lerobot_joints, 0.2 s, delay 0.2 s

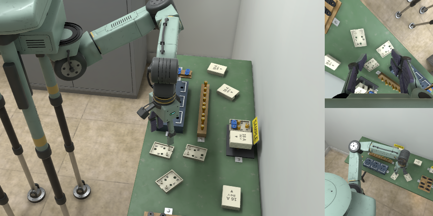R joints -22 108 77 116 -113 -94 -129, 541 -263 137, -1 1 -100, -53 85 1, 64. Torso joints 611. Base. Camera 502 -1036 993, 3 72 -70, 100 -4 1
{"j1.pos": -21.9, "j2.pos": 108.4, "j3.pos": 77.0, "j4.pos": 116.0, "j5.pos": -112.7, "j6.pos": -93.6, "j7.pos": -128.5, "grip.pos": 53, "t1.pos": 610.7, "forward.pos": 0.0, "left.pos": 0.0, "turn_left.pos": 0.0}

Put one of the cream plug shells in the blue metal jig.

{"j1.pos": -7.6, "j2.pos": 103.5, "j3.pos": 88.1, "j4.pos": 106.7, "j5.pos": -103.5, "j6.pos": -88.1, "j7.pos": -136.8, "grip.pos": 53, "t1.pos": 611.5, "forward.pos": -0.2, "left.pos": 0.1, "turn_left.pos": 0.0}
